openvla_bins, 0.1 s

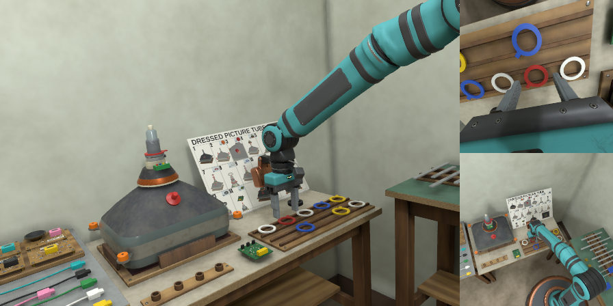R 166 170 1031, 10 97 20, -81 20 -55, 65. Camera 433, -10 -97 -20

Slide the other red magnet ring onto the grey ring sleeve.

128 130 128 128 128 128 150
